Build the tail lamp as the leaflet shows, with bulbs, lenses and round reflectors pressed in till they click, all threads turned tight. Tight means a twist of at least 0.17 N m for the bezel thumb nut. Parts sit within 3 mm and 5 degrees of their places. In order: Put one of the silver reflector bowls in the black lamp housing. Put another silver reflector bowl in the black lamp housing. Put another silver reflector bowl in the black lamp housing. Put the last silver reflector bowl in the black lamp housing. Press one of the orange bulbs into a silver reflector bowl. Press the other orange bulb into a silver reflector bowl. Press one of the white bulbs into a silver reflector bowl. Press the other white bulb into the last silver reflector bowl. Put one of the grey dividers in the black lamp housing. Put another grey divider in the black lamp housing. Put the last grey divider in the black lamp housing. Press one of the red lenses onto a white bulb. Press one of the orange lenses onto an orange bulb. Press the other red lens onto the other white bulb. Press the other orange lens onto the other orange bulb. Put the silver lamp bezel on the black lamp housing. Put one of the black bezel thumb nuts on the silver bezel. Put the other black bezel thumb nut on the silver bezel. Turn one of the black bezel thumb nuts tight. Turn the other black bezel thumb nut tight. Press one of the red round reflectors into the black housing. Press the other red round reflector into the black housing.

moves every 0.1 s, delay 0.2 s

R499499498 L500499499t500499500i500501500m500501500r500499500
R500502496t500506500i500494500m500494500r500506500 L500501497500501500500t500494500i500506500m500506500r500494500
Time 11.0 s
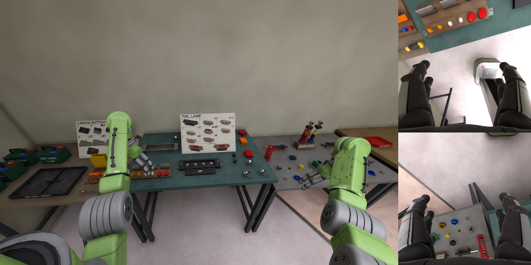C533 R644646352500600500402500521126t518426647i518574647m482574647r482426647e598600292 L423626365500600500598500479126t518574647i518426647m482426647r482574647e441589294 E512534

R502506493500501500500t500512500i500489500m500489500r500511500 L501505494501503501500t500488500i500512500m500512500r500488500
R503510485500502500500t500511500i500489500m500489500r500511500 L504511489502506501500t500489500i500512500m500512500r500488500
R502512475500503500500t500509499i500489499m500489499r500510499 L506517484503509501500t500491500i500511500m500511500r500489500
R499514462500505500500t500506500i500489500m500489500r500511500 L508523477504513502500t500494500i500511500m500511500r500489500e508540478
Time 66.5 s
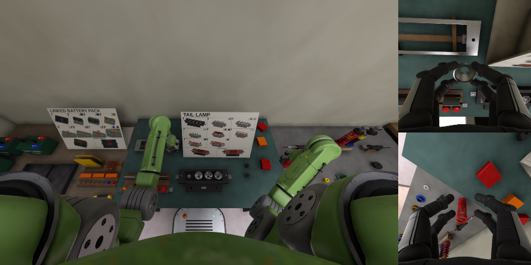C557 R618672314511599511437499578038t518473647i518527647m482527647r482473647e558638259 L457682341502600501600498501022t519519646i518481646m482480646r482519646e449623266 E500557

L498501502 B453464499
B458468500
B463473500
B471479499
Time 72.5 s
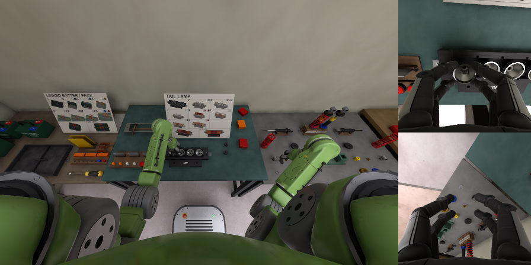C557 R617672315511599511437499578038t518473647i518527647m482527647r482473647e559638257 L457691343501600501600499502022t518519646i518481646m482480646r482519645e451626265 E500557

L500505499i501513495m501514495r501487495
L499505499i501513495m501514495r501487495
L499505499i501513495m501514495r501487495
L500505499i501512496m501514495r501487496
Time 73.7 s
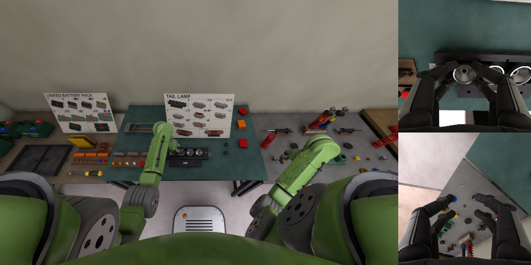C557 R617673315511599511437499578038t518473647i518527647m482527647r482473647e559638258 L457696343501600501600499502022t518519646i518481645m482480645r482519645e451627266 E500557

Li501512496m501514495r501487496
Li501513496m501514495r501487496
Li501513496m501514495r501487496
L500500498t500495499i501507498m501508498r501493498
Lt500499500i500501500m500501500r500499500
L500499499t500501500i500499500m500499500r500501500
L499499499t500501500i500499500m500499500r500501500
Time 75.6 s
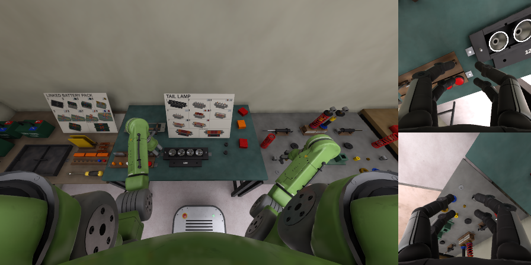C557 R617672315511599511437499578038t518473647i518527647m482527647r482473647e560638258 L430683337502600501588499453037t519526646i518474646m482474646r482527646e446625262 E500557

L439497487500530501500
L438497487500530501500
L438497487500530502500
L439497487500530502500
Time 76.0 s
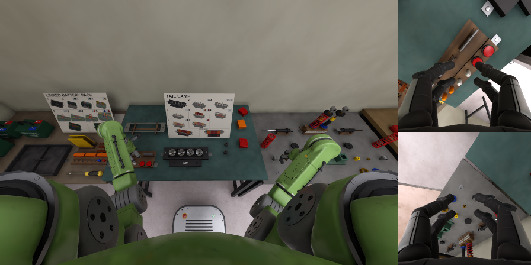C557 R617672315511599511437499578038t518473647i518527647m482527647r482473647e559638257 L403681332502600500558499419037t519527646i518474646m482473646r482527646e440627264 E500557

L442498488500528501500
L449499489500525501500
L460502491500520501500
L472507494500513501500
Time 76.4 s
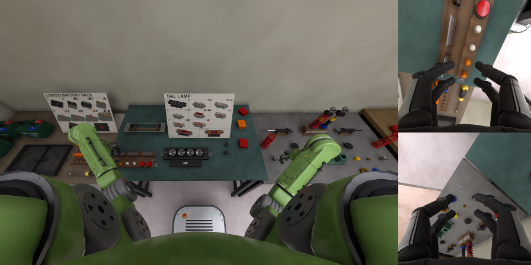C557 R617672315511599511437499578038t518473647i518527647m482527647r482473647e560638257 L378680326501600500519500402037t519527646i518474646m482473646r482527646e430627269 E500557

L484508496501507501500
L494507498
L499504499500501501500
hold
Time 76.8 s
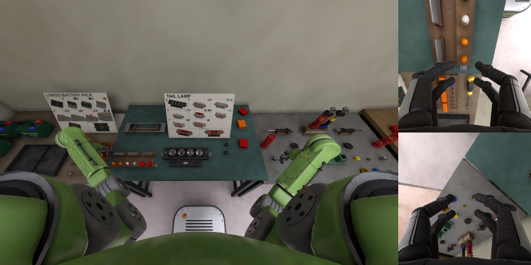C557 R618672315511599511437499578038t518473647i518527647m482527647r482473647e560638257 L367683324501600500501500400037t519527646i518474646m482473646r482527646e423626271 E500557

hold
hold
hold
hold
hold
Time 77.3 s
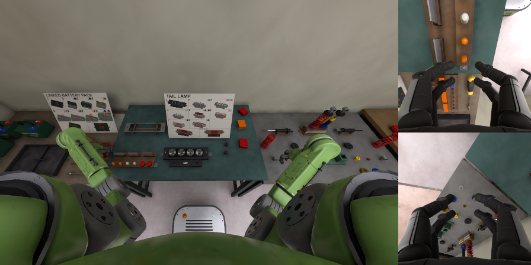C557 R617672315511599511437499578038t518473647i518527647m482527647r482473647e560638257 L367684324500600500501500400037t519527646i518474646m482473646r482527646e423627271 E500557

L500499499
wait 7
L500503500t500499500i500501500m500501500r500499500
L500508500t500496500i500504500m500504500r500496500
L499514500
L499518501t500496500i500504500m500504500r500496500
L500517500t500499500i500500501m500501500r500499500
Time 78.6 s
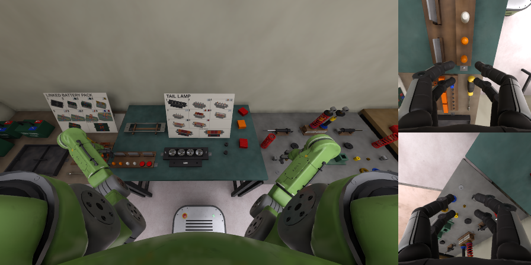C557 R617672315511599511437499578038t518473647i518527647m482527647r482473647e560638257 L367685325500600500501500400036t519526646i518474646m482474646r482527646e423627272 E500557

L500514499t500497499i500505499m500505499r500495499
L500508499t500499500i500501500m500501500r500499500
L501504499t500498500i500504499m500503500r500497500
Lt500494499i500509498m500508498r500492498
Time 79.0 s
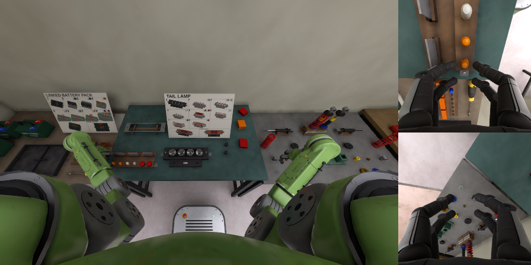C557 R618672315511599511437499578038t518473647i518527647m482527647r482473647e560638257 L366693325500600500501500400028t519522646i518478647m482478646r482522646e422628272 E500557

Lt499500500i500501500m500501500r500499500
Lt500496499i500507498m500507498r500493498
Lt500503502i500495502m500496502r500504502
Lt500502501
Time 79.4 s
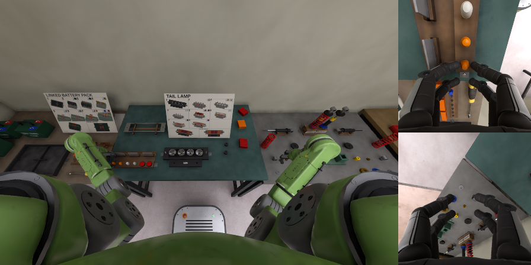C557 R617672315511599511437499578038t518473647i518527647m482527647r482473647e560638257 L366695325500600500501500400017t519518645i518484645m482484645r482517645e422629272 E500557

hold
hold
Li500499500
hold
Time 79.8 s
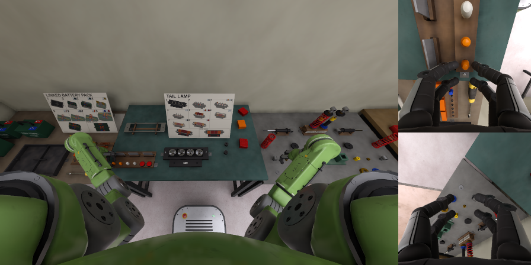C557 R617672315511599511437499578038t518473647i518527647m482527647r482473647e560638257 L366695325500600500501500400024t518520647i518480647m482480647r482520647e422629272 E500557

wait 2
Lt500495500i500506500m500506500r500494500
hold
Lt500495500m500506500r500494500
Lt500495500i500506500m500506500r500494500
Lt500495500
Lt500498499i500505498m500504498r500496498
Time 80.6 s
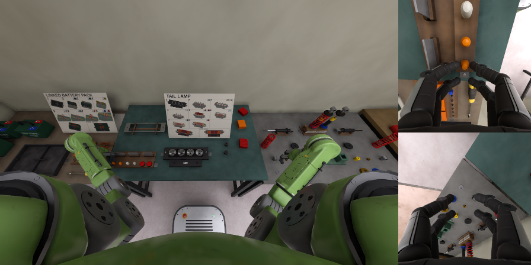C557 R617672315511599511437499578038t518473647i518527647m482527647r482473647e560638257 L366695325500600500501500400015t518516647i518484647m482485647r482515647e422629272 E500557

Lt500495497i500510495m500508496r500492496
Lt500492495i500515493m500511494r500489494
Lt500491496i500513494
Lt500490496i500513495m500507497r500493497
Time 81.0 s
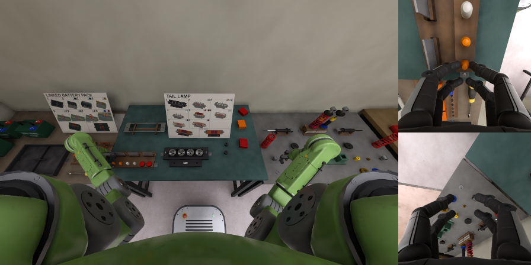C557 R617672315511599511437499578038t518473647i518527647m482527647r482473647e560638257 L366694325500600500501500400012t518515647i518486647m482491645r482509645e422629272 E500557

hold
hold
L501494499
L501487499
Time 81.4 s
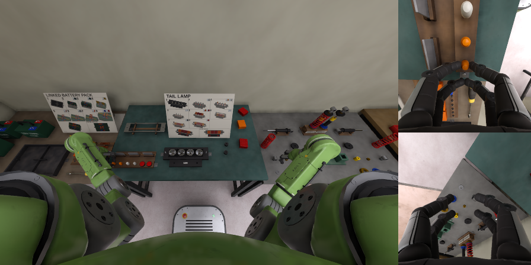C557 R617672315511599511437499578038t518473647i518527647m482527647r482473647e560638257 L366695325500600500501500400011t518514646i518487646m482494644r482506644e422629272 E500557

L500476499500501500500
L504469500500503500500
L521470503500507500500e510498497
L541476506500511500500e521503494
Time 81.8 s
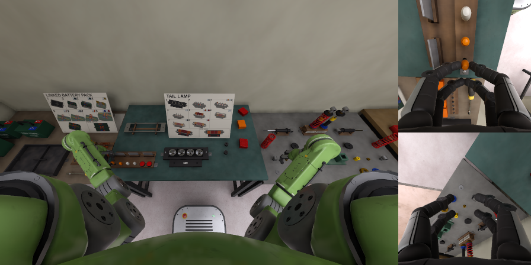C557 R618672315511599511437499578038t518473647i518527647m482527647r482473647e560638257 L366689325500600500500500400011t518514646i518487646m482494644r482506644e423628272 E500557

L556486508500515499500e527506491
L563495509499517499500
L565500510499518499500
L565501510500518499500
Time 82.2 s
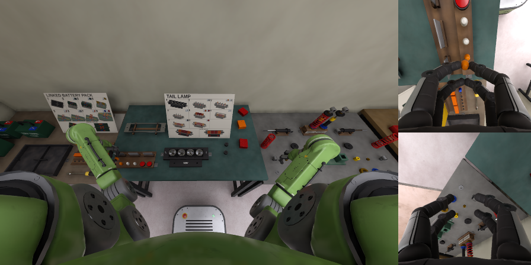C557 R617673315511599511437499578038t518473647i518527647m482527647r482473647e560638257 L382679327499600500485500401011t518514646i518487646m482494644r482506644e431629269 E500557

L565501510500518499500
L565501510500518499500
L566501510500518499500
L566501510500517498500
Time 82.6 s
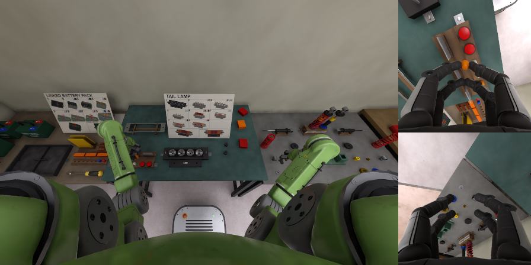C557 R617673315511599511437499578038t518473647i518527647m482527647r482473647e559638257 L409679332499600500459499409011t518514646i518487646m482494644r482506644e442631263 E500557

L566501511500518498500
L565501511500518499500e511501506
L565501510500518499500e511501510
L566501510500518499500e513499513
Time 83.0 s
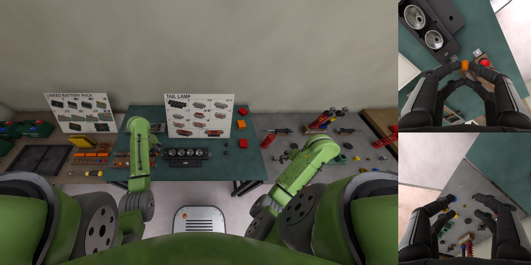C557 R617673315511599511437499578038t518473647i518527647m482527647r482473647e559638257 L438679337499600500437499423011t518514646i518487646m482494644r482506644e447630262 E500557

L565501510500518499500e515497517
Re500499500 L566501510500518498500e517498519
L565500510500518498500
L563502509500517499500
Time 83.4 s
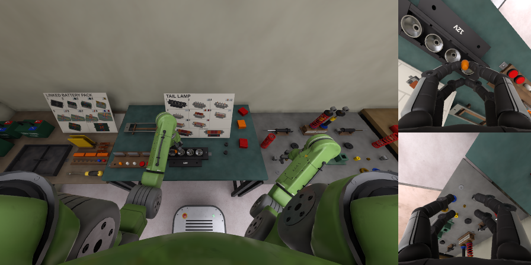C557 R617672315511599511437499578038t518473647i518527647m482527647r482473647e559638257 L466679342498600500418498442011t518514646i518487646m482494644r482506644e453629267 E500557

L554508508500515499500
L542515506500513499500
L523519503500509499500
L508521500501506499500
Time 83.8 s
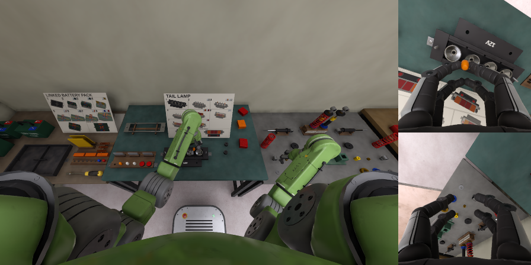C557 R617672315511599511437499578038t518473647i518527647m482527647r482473647e559638257 L492681346499600500407499464011t518514646i518487646m482494644r482506644e462627276 E500557

L500516499
L499508499
L499503499500500499500
hold
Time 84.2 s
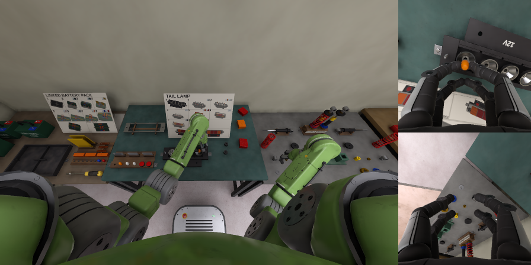C557 R617672315511599511437499578038t518473647i518527647m482527647r482473647e559638257 L498689347499600500404499473011t518514646i518487646m482494644r482506644e465629278 E500557

hold
hold
hold
hold
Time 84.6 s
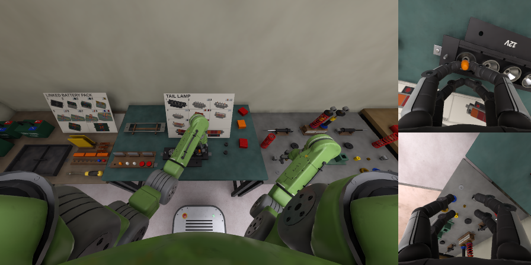C557 R617672315511599511437499578038t518473647i518527647m482527647r482473647e559638257 L498689347500600500404500473011t518514646i518487646m482494644r482506644e465629278 E500557

hold
hold
hold
L498499499
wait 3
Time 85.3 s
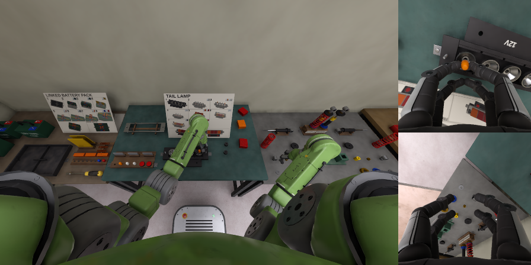C557 R617672315511599511437499578038t518473647i518527647m482527647r482473647e559638257 L498689347500600500404500473011t518514646i518487646m482494644r482506644e464629278 E500557

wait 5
L499500499
L499502498501500501500
L499503498502500501500
L499504499
L499505499
